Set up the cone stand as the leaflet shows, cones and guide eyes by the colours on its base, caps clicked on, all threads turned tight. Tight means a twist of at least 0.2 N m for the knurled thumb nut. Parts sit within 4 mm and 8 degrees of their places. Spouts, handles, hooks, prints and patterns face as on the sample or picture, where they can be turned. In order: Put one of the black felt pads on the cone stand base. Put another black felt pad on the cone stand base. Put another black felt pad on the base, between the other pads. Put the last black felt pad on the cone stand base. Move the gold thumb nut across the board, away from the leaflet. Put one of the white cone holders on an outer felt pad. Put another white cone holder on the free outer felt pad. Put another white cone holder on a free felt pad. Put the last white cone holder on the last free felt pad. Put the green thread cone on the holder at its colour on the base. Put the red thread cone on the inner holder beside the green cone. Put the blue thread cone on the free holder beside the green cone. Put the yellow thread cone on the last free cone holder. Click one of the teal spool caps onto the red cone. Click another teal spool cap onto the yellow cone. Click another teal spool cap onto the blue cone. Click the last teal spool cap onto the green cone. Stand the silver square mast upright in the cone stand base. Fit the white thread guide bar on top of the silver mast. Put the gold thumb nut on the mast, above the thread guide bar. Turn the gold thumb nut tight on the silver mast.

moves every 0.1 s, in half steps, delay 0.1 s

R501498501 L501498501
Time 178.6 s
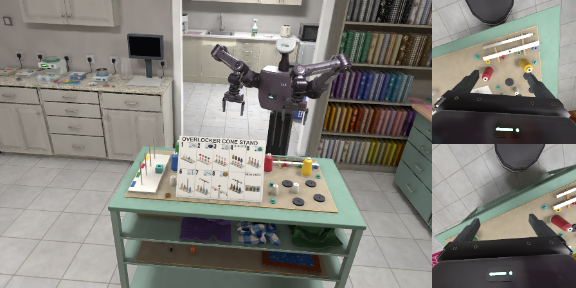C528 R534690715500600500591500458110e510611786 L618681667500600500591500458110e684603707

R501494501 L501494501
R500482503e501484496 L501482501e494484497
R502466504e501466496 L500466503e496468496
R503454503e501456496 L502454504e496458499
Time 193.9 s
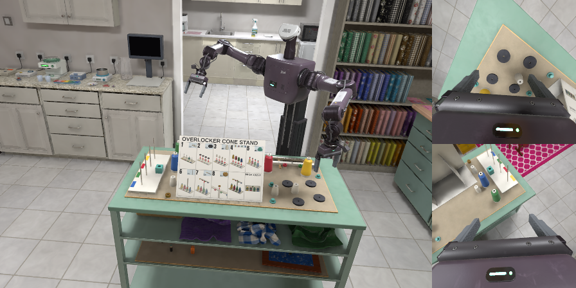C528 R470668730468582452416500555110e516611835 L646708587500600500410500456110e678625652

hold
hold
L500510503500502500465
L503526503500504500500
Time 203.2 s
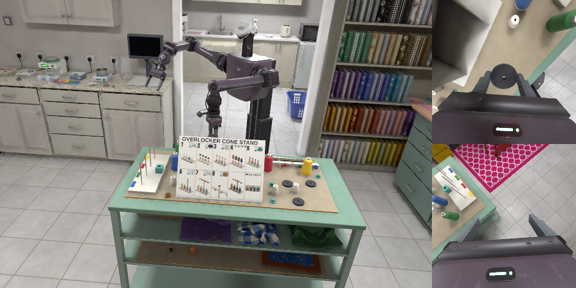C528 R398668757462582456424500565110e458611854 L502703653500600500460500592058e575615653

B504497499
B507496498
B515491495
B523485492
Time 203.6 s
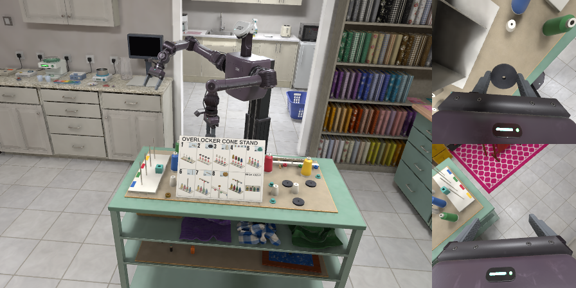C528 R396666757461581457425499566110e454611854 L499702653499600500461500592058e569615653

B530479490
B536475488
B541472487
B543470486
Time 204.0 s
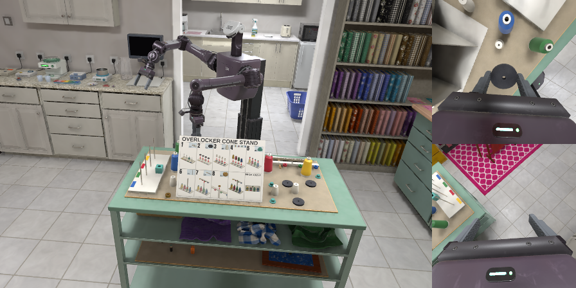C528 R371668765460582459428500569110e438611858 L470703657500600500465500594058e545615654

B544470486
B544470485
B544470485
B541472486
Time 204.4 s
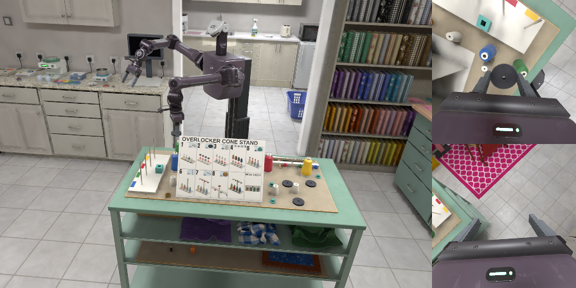C528 R350668773458582460431500572110e418611865 L444703661500600500468500595058e516615655

B537475488
B532478490
B527482492
B520487493
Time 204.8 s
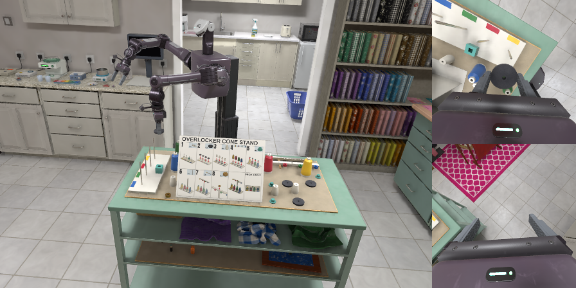C528 R330668782457582461433500574110e403611870 L420703666500600500472500596058e494615657

B511492496
hold
hold
hold
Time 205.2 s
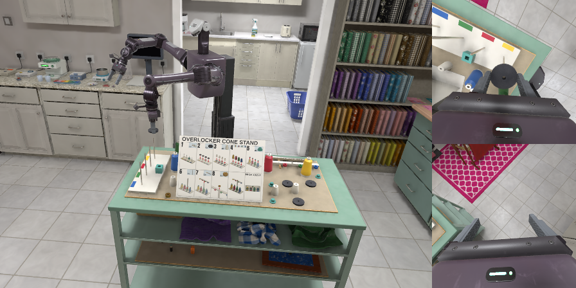C528 R328668783457582462433500575110e400611872 L418703667500600500472500596058e490615658

hold
hold
hold
hold
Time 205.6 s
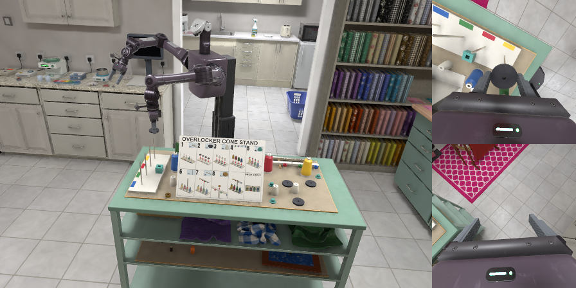C528 R328668782457582462433500575110e400611871 L418703667500600500472500596058e490615658

hold
hold
hold
L503498500500506500500
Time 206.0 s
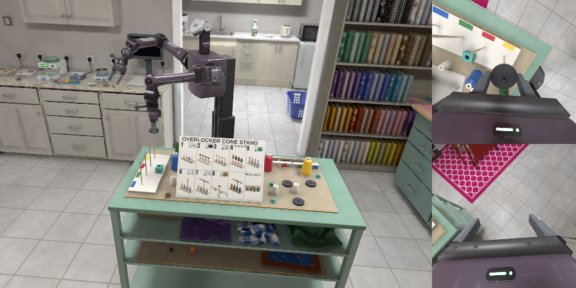C528 R329668782457582462433500575110e400611871 L418703667500600500473500596058e490615658

L500496500500512500500
L500492500500520500500
L501490501500530500500
L503496500500534500500
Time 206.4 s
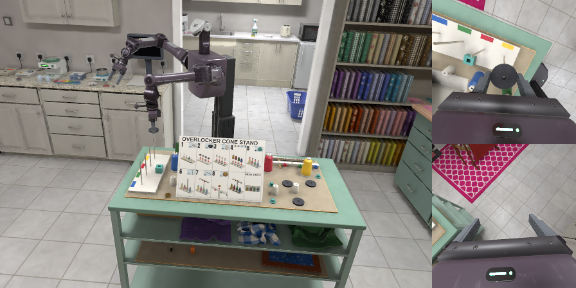C528 R328668782457582462433500575110e400611871 L418701667500600500488500599058e490614658

L503508500500534500500
L503532500500524500500
L503550500500512500500
L501540501500506500500
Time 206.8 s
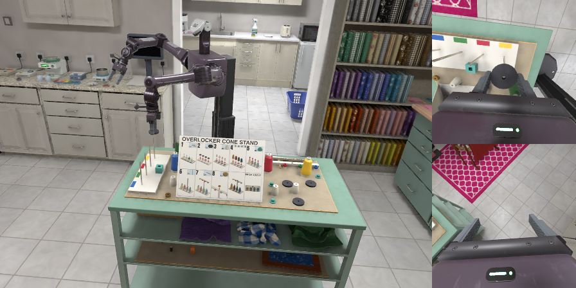C528 R328668782457582462433500575110e400611871 L418709667500600500506500600058e489616658

L501518501
hold
L504500501
hold
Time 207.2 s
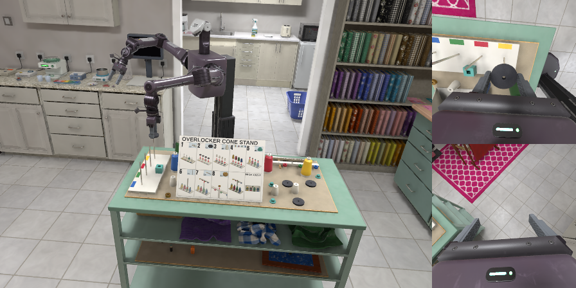C528 R328668782457582462433500575110e400611871 L418710667500600500507500600058e488617658

hold
hold
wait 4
L499502501
L494508503
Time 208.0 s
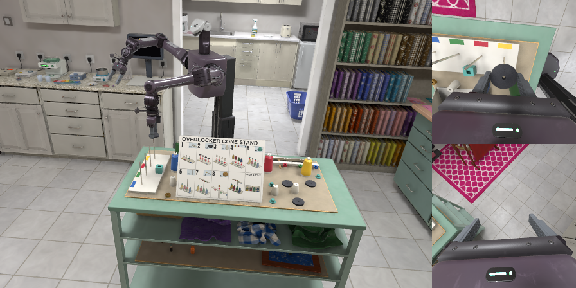C528 R329668782457582462433500575110e400611871 L418711667500600500507500600058e488618658

L496516502
L500520500
L501524501499500507500
L501530501500500514500
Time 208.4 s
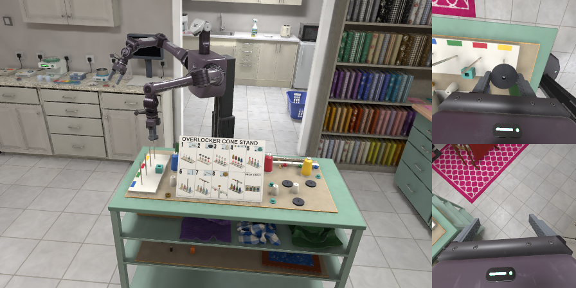C528 R328668782457582462433500575110e400611871 L417715667498600500507500600058e487620657

L503536500502500524500
L501540501504500534500
L501540501504500537500
L500540503504500537500
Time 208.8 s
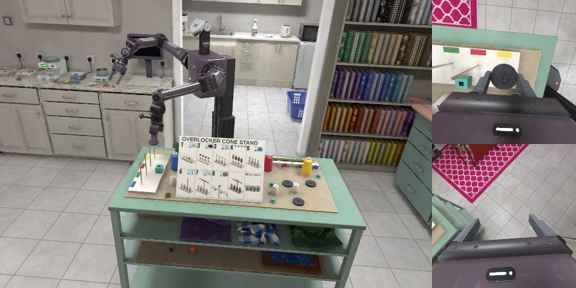C528 R329668782457582462433500575110e400611871 L417724667476597502507500600057e501627654

L500542503504500534500
L500548503501500528500e545544496
L500556503500500511500e507538498
L501562501500500494500
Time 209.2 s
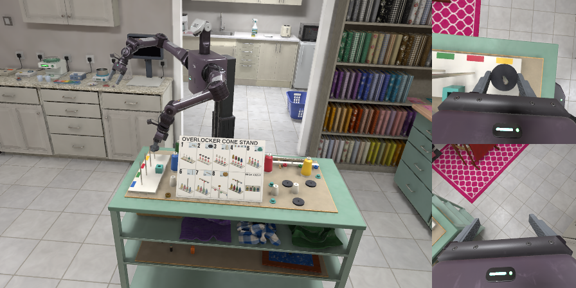C528 R329668782457582462433500575110e400611871 L417735667458591502507500600057e510635653

L501560501500500492500
L501550501500500494497
L504534501
L503518503500500500515
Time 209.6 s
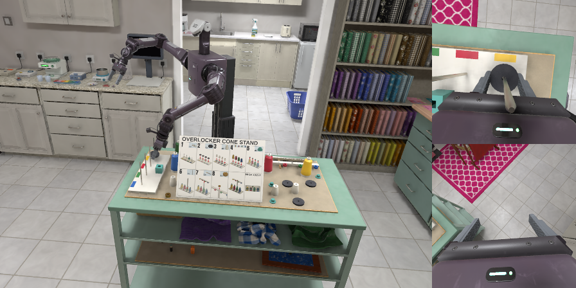C528 R328668782457582462433500575110e400611871 L416747667463593502507500600056e504639653

L503508500
hold
hold
hold
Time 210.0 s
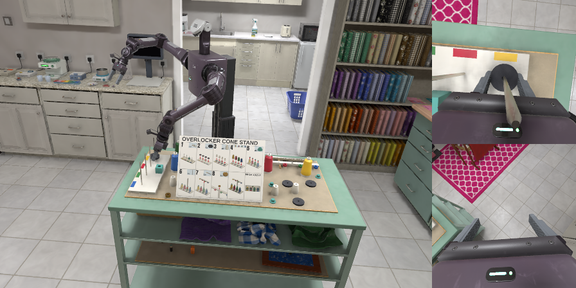C528 R328668782457582462433500575110e400611871 L417748667463593502507500600066e503639653

hold
L501498501
hold
hold
L501480501
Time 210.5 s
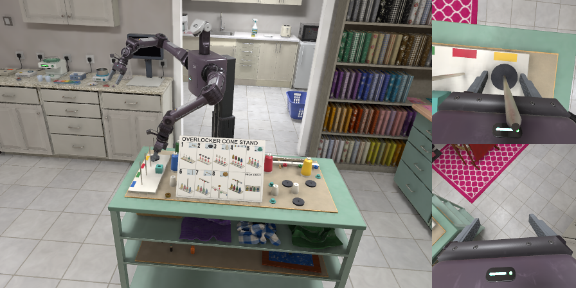C528 R329668782457582462433500575110e400611871 L417748667463593502507500600071e503639653

L501460501
L503430500
L503406503
L501394501
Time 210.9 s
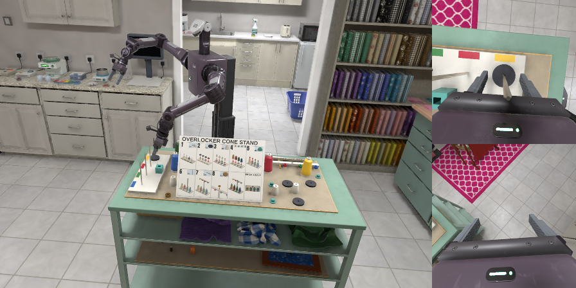C528 R328668782457582462433500575110e400611871 L417736667463593502507500600071e509635653

L501400501
L500424500
L500450500e499482501
L503476500
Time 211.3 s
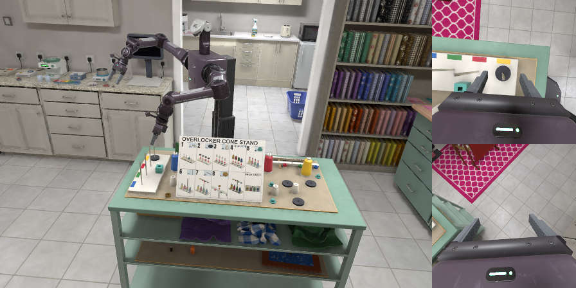C528 R329668782457582462433500575110e400611871 L417717667463593502507500600071e513631653

hold
hold
L501498501
B499501501
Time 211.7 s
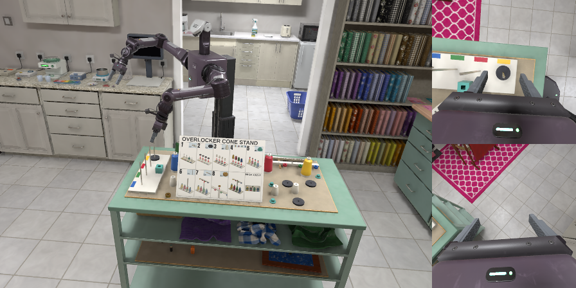C528 R329668782457582462433500575110e400611871 L417716667463593502507500600071e513630653

B495505509
B486512524
B475521540
B465528553
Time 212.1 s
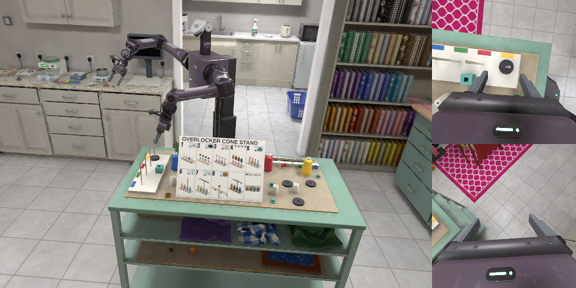C528 R335669770460582459429501570110e402611863 L431716661464593499500501600071e530630653

B459532562
B457534566
B458533566
B461530560
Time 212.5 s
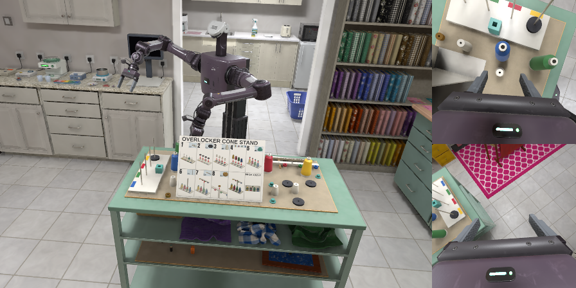C528 R368667733468582452416499554110e412611838 L483716645463593493480500598071e579630658

B467525551
B476519538
B486511523
B495505510
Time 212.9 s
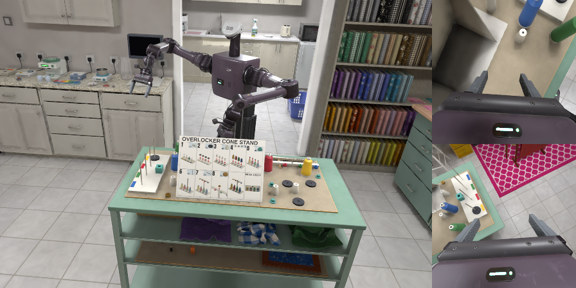C528 R390667715474582448410499544110e421611824 L515715642464593488468500595071e608630666

B496509512
B491520527
B483532544
B477541557
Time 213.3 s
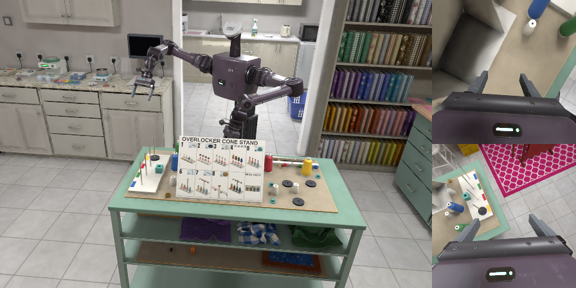C528 R399670702480582446407501537110e426611813 L530716638467593485461501592071e626630670

B473547565
B472549567
B473547565
B476541558
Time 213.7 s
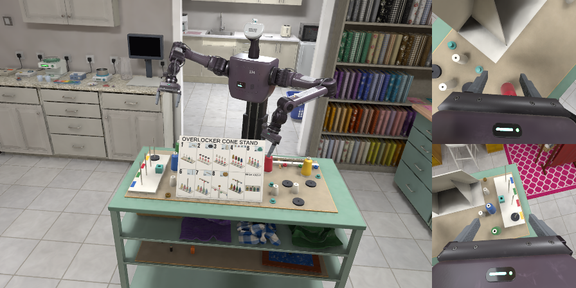C528 R447667670490582443401499517110e447611785 L588716635469593479443500582071e671630685

B481533548
B487524535
B493513519
hold
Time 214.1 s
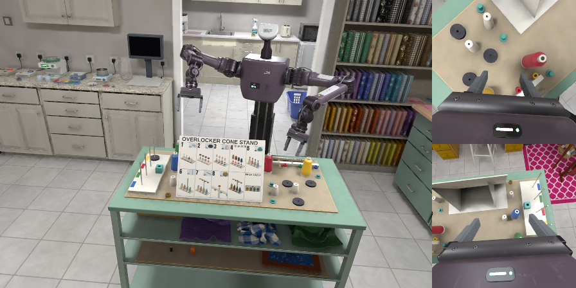C528 R473667658496582443400499506110e460611771 L617716638471593475434500575071e694630697

hold
hold
hold
hold
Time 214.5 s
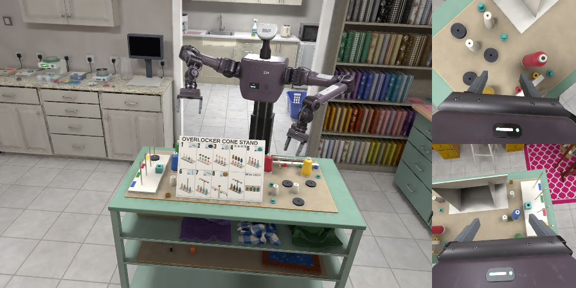C528 R470668658497582443400500506110e459611772 L614716638472593476434500576071e693630697

hold
hold
hold
hold
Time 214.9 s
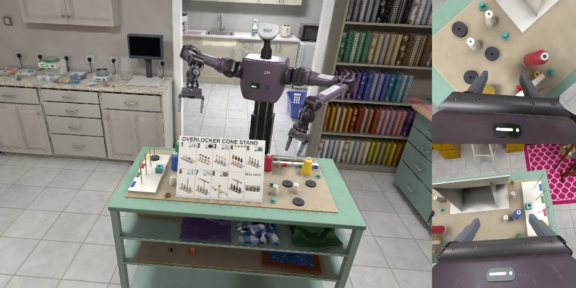C528 R472668658496582442400500506110e460611771 L616716638472593475434500575071e694630697

hold
L513508495503498497504
L527520487507494493500
L545540471512488490500
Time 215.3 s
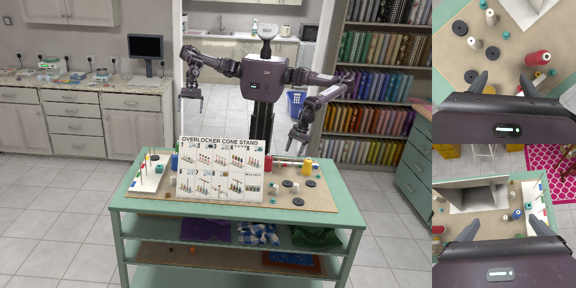C528 R471668658496582442400500506110e460611771 L618718636475594477433500574071e692630695

L558554459517484485500
L567562453519482483500
L570562453521482481500
L571562454521480481500
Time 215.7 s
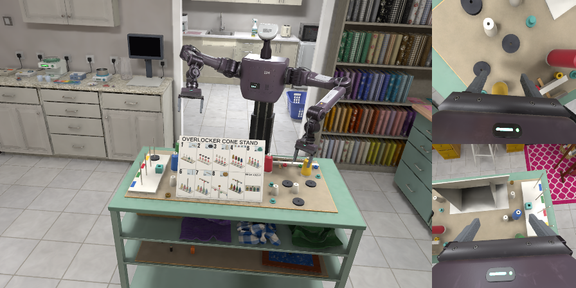C528 R471668658496582443400500506110e460611771 L632731626489599490424498564075e683632687

L567560456518482481500
L550558468512488487500
L529554481507492493500
L514538494501496496500
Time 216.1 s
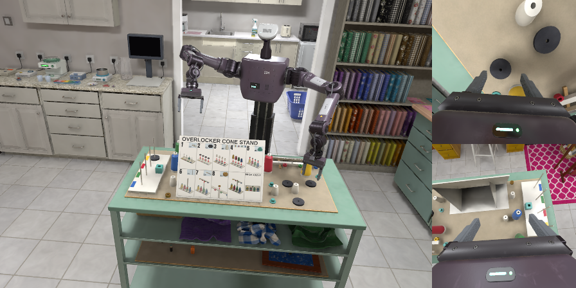C528 R471668658496582443400500506110e460611772 L643745619499600500417499556075e671638678

L504518501
hold
hold
hold
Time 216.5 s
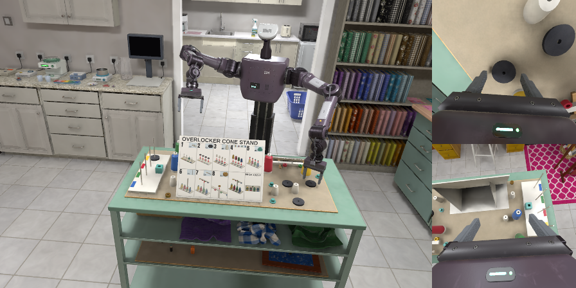C528 R471668658496582442400500506110e460611772 L644747619500600500417500556075e670639678

hold
L500504500
L500508500
L500516503
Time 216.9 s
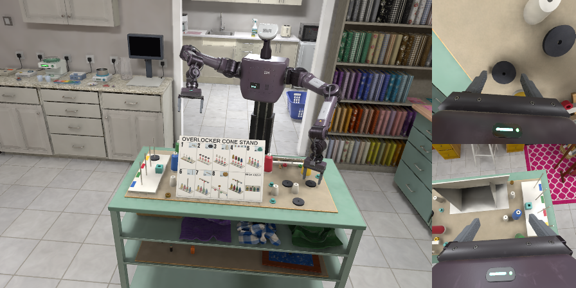C528 R471668658496582443400500506110e460611772 L644749618500600500417500556075e669640678

L500520503e481510491
L500518503
L501512501
L503508503
